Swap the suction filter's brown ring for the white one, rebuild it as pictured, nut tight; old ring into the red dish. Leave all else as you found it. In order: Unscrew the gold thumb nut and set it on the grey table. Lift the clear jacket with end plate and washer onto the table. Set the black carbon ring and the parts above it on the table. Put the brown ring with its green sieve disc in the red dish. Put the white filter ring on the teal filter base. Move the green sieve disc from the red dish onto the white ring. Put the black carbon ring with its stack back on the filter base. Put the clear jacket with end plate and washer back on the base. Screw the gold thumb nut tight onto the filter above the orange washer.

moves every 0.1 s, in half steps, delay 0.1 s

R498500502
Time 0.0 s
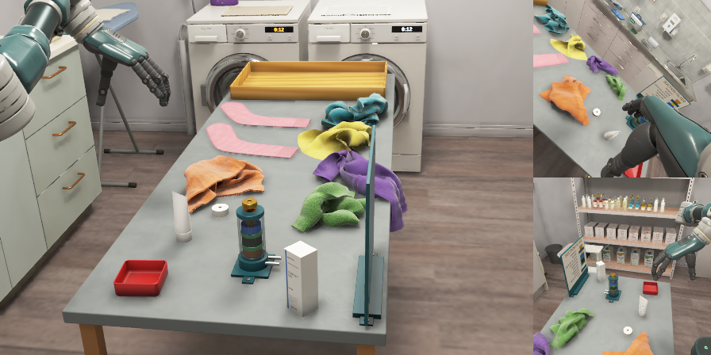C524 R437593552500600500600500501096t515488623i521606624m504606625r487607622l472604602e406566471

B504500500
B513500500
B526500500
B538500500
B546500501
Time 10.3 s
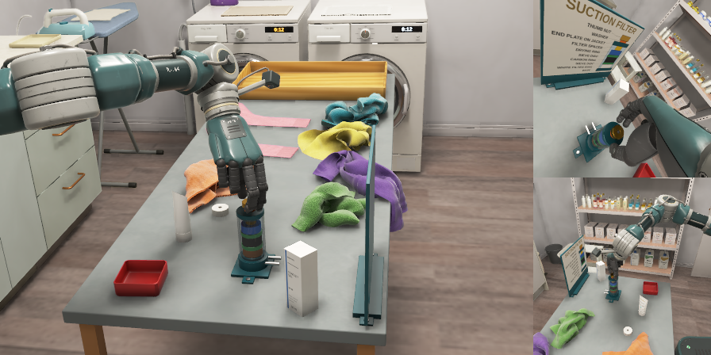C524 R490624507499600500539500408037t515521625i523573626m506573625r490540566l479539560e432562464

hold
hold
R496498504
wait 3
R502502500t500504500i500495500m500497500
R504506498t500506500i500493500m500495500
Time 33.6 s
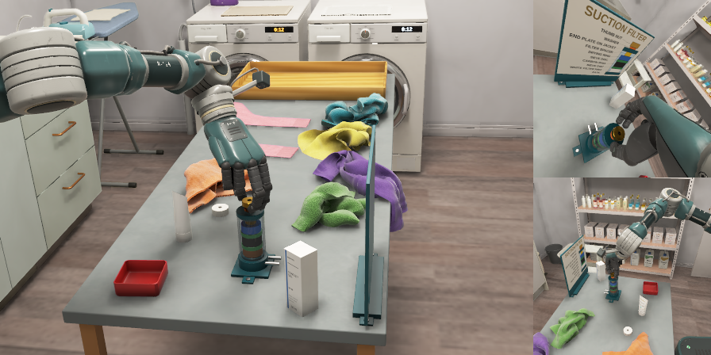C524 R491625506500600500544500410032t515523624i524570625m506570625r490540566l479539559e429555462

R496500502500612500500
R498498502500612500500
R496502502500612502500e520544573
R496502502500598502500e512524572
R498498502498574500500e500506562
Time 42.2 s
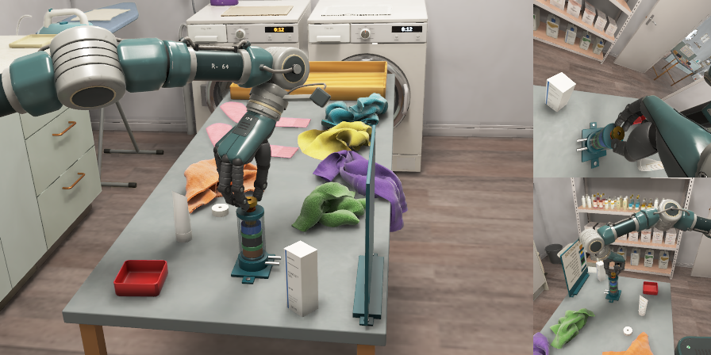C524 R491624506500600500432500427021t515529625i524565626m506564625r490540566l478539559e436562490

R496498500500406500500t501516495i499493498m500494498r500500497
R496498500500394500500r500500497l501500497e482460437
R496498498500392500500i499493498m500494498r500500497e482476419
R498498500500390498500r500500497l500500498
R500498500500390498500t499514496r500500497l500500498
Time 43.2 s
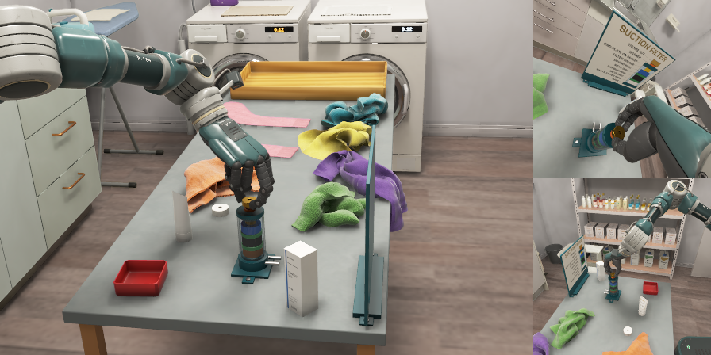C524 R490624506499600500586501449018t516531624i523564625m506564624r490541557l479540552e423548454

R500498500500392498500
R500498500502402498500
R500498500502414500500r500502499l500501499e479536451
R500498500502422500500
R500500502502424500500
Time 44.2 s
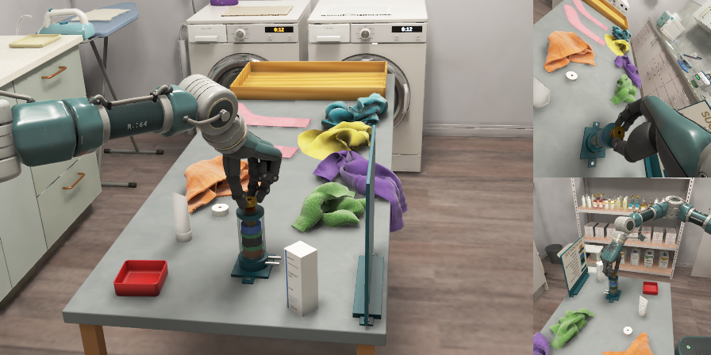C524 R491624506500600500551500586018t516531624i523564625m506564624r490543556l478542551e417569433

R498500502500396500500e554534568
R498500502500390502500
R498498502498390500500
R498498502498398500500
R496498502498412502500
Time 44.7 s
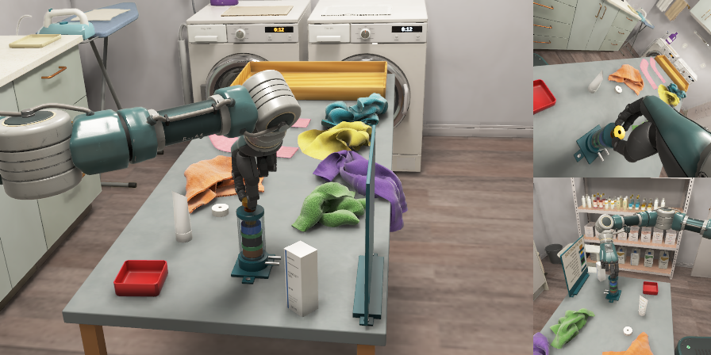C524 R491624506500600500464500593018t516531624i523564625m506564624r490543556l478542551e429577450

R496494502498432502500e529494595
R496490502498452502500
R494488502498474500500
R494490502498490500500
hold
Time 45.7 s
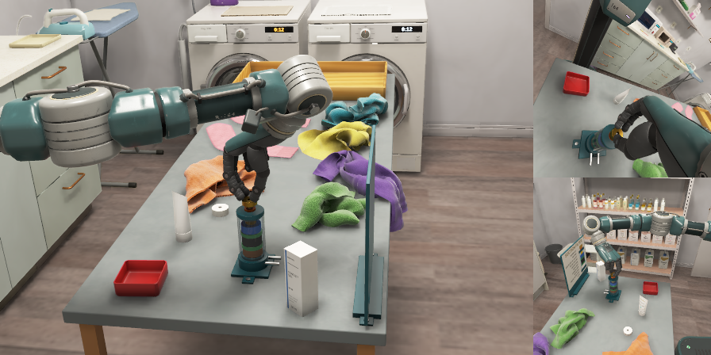C524 R491622506500600500421500561009t515537623i523559624m506563624r490543556l478542551e436577470

R498512500500518500500t500494501i500505501m500503500
R498512500500532502500t500493501i500504500m500504500
R498512500498550502500t500490501i500505500m500505500
R498512498498576500500t500489502m500503500e469504409
R498512498500598500500t500488502m500501500e449496387
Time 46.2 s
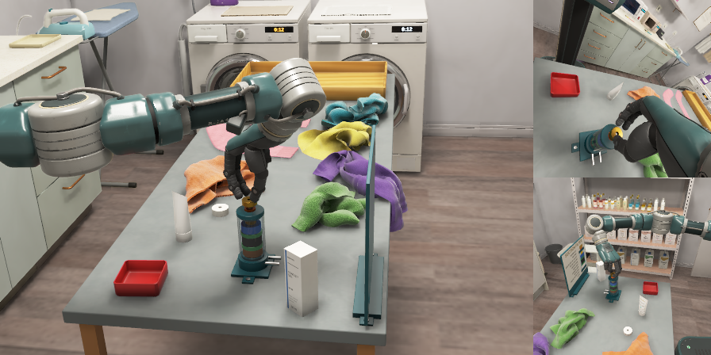C524 R491622507500600500437500578017t515535622i523567625m506567624r490543556l478542551e434577462

R496512496500610500500t501487503e441492386
R496512496500614500500t501486503e439486400
R498510498502610500500t501487502e442476420
R496498504502604498500t500499500m500501500r500499502l500499501e450456445
R496496506502594498500t499503500i501501500m500501501r500498506l501498505e461440469
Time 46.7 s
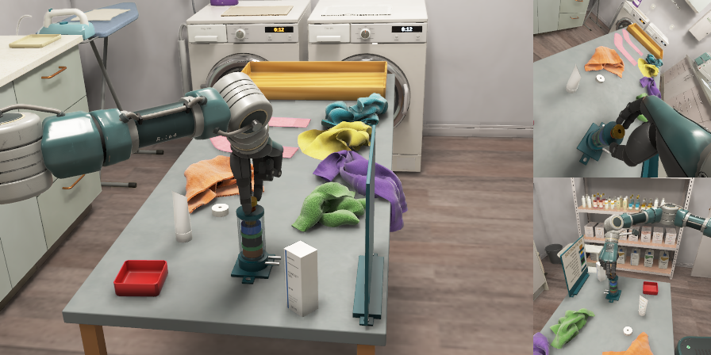C524 R491624506500600499523501597033t516521624i523569625m506568624r490543556l478542551e420573437

R496498504502584498500m500501501r500499504l500498504
R498498502502578500500m500501501r500497504l501499506
R498500502500576500500r500498504l501499504
R498498502500576500500l501499504e501462520
R498498504500574500500l500500502e510494514
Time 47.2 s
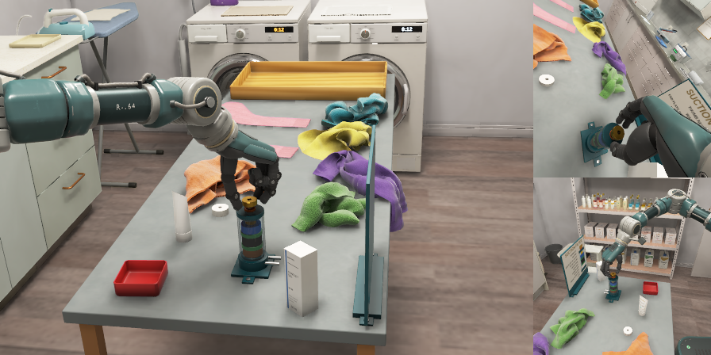C524 R491624506499600500583501555031t515524624i524570625m506570625r490539563l479539558e414558434

R498500502500582500500r500501502l500500501e521510521
R498500502500594500500
R500498504498594498500
R500498504498576498500
R498498502498550500500e521488541
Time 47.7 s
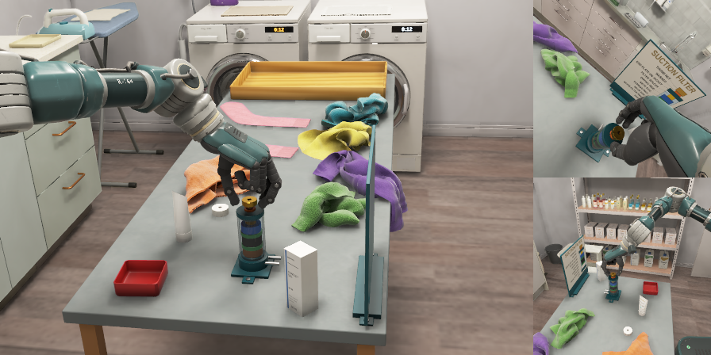C524 R491624506500600500599500484031t515524624i524570625m506570625r490540566l479539560e420556443

R496500500500524500500
R498498500
hold
hold
hold
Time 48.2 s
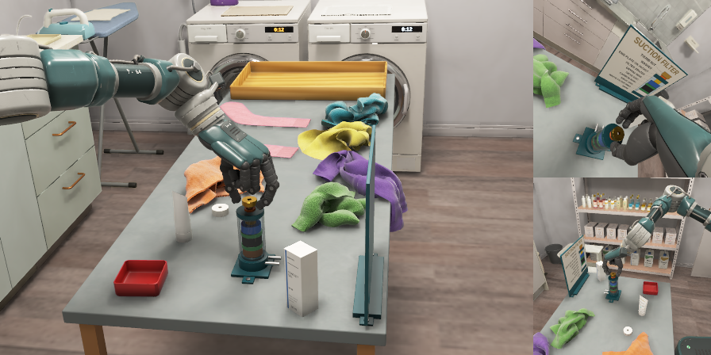C524 R491624506500600500592500462031t515524624i524570625m506570625r490540566l479539560e422554448

hold
hold
R500500502
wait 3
R496498502500496500500t500505500i500496500m500495500
R496496502500490500500t500511500i500490500m500489500
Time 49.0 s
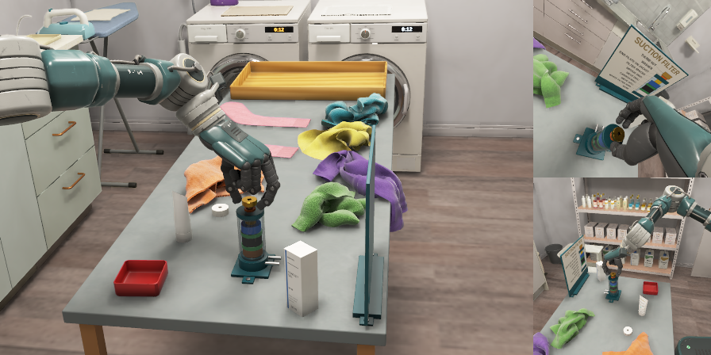C524 R491624506500600500593500462031t515524624i524570625m506570625r490540566l479539560e422554448

R498496502500476500500t500503499i500499500m500498499
R500498502500458500500t501507498i499498499m500498498r500500499l500500498
R500500502500432500500t501514495i499497498m500496497r500500497l501500497e475516453
R498500500500412500500t501517495i499494498m500494498
R500498498500406500500r500500497l501501497
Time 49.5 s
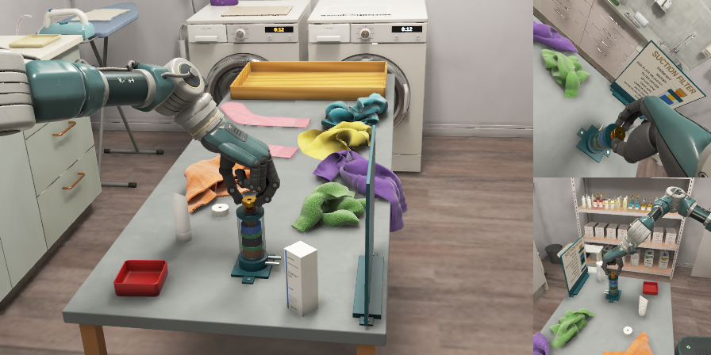C524 R490624507499600500600501499018t516530624i523563624m506564624r490540564l479539557e419556441

R502498498500412500500m500494498r500500497
R502498500500418500500i499495499l500500498
R502498500502420498500r500500497l500500498
R502498500502420498500l500500498e508570488
R502498500502420500500e518586501
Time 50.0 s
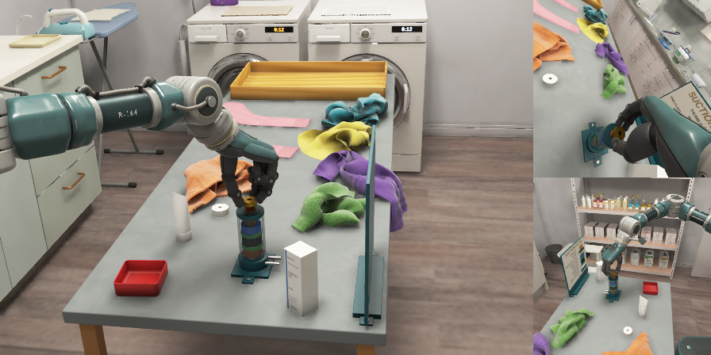C524 R490624506500600500573501568018t517530624i523563624m506563624r490540560l479540554e415565432

R502498500500412500500t498515496r500501498l500501498e531594521
R502498500500402500500
R500500500502402500500
R500498502502410500500t497514496r499501499l500501499
R500496502500428500500
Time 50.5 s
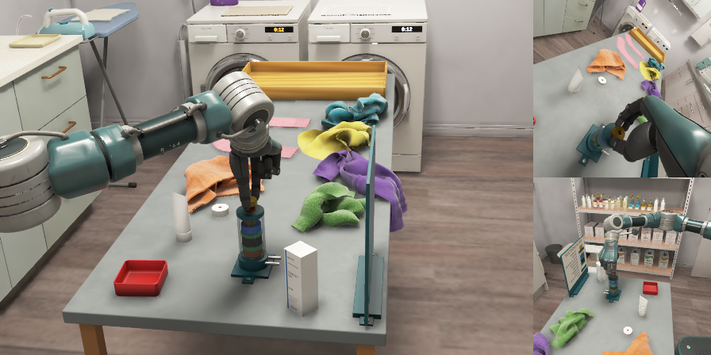C524 R491624506500600500502500600018t518531624i523564625m506564624r490541557l478541552e423583439

R500492504500448502500
R500490504500470502500r500502499
R500490504500486500500
hold
hold
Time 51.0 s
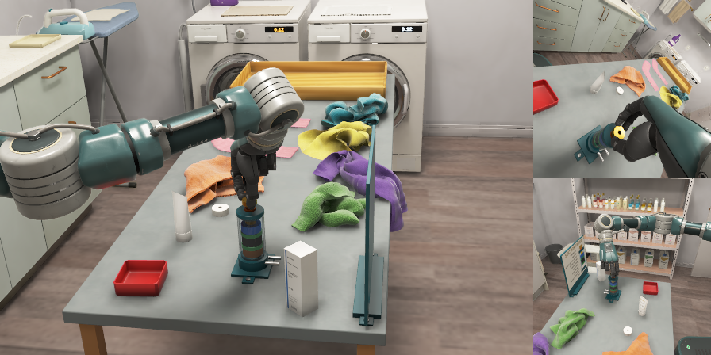C524 R491623506500600500470500595018t517531624i523564625m506564625r490543556l478542551e429584449

R498496504500504500500t498509497i500496499m500495498
R498500504500508500500t499503499i500499499m500498499
R498500502500514500500t500499500i500501500m500501500
R498500502500520500500t500499500i500502500m500502500
R498500502500536500500t500499500i500502500m500502500
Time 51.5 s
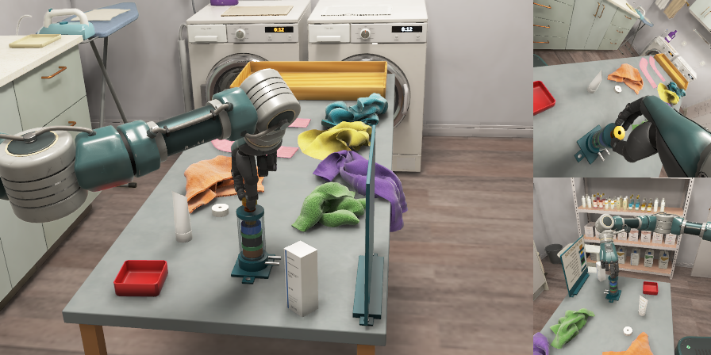C524 R491624506500600500477500597021t517530624i524565625m506566625r490543556l478542551e428584448

R498500502500552500500t500498500i500503500m500502500
R496500502498574498500t500497500i500503500m500503500e464492441
R496500502498590498500t500496500i500501500
R496498502500594498500t499496500i500501500m500502500r500500503l500499501e458474447
R498498502502592500500r500498506l501498505
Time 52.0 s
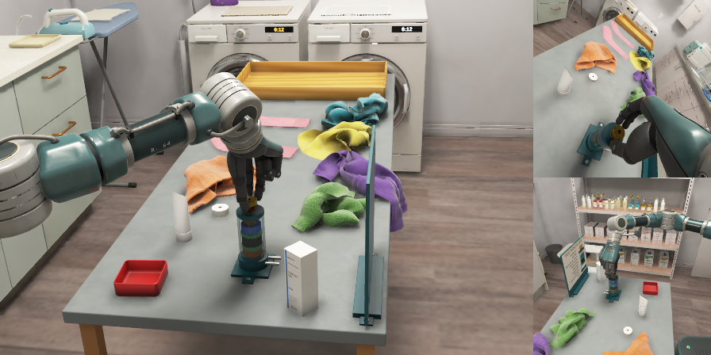C524 R491624506500600499535501594028t517525624i524568625m506569625r490543556l478542551e420583436

R498498504502590500500i500502501r500496505l500499504
R498498504500588500500t499499500r500498505l500499503
R498498504500590500500r500499505l501498503
R500498504500596500500r500501503l501499503e515492518
R500498502500600498500r500500502
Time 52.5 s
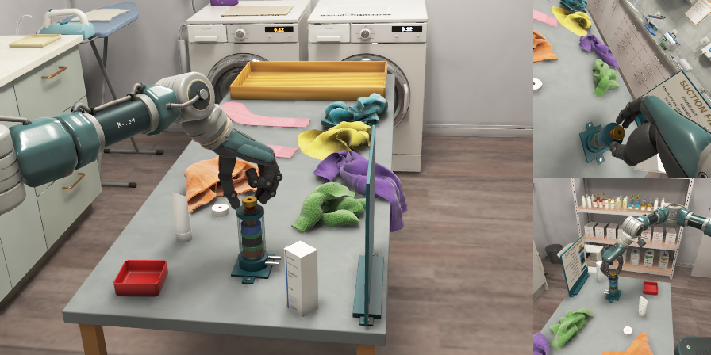C524 R490624506499600500591501540032t516523624i524570626m506570625r490540565l479538557e416575431

R500500502498602498500l500500501
R498498502498592500500l500500501
R498498502500572500500l500500501e533486549
R498498500500546500500
R498498500
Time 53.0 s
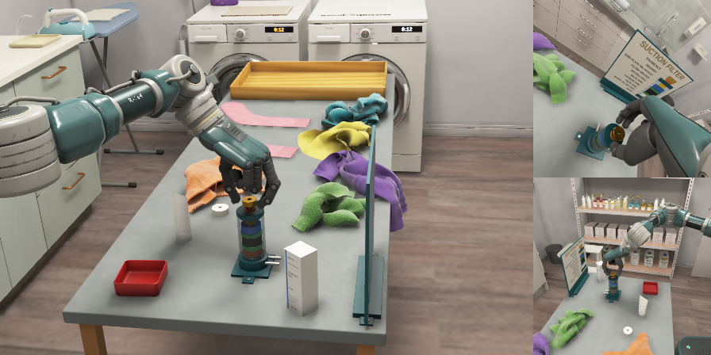C524 R491624506500600500594500466032t515523624i524570626m506570625r490540566l478539559e424573441

R498500502498506500500
hold
hold
hold
R500498502500496500500t500505500i500494500m500495500
R500498502500490500500t500511500i500489500m500490500
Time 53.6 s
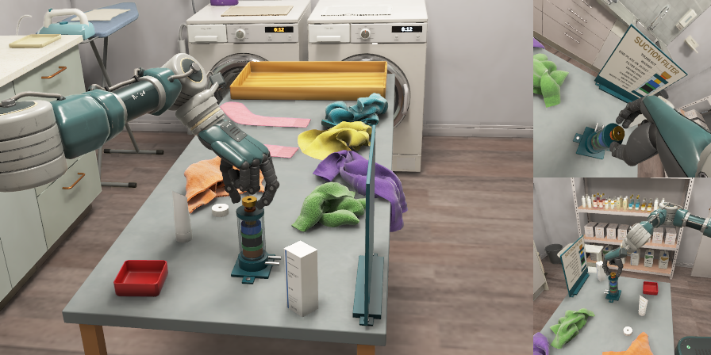C524 R491624506500600500592500461032t515523624i524570626m506570625r490540566l478539559e425572443

R498498500500474500500t500503499i500498499m500499500
R498498500500456500500t500508498i499498499m500499499r500501498l501501499
R498498500500428502500t501513496i499496498m499497498r500500497l501501497
R498500500500404502500t501515496i499493498m499494498r500500497e461510449
R498498500502400500500t501515496i499492498m500494498r500500497l500500498
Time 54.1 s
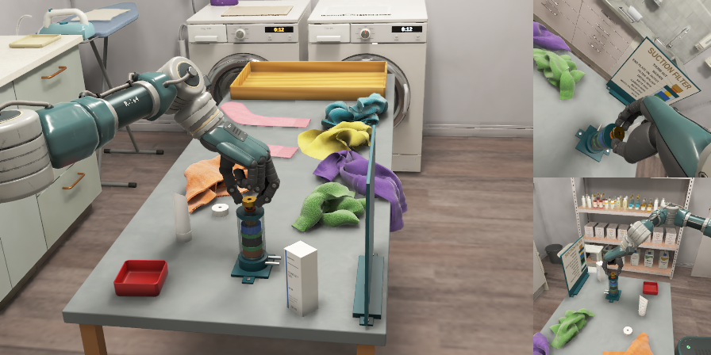C524 R491624507499600499600501492019t516530624i523564625m506564624r490540564l479539558e421574437

R500498500502404498500t500514496r500500497l500500498e475510469
R500498500502408500500t499514496i499492498m500494498r500500497l500500498
R500498500502410500500r500500497l501501498
R500498500502410500500r500501497l500501498
R500498502500406500500
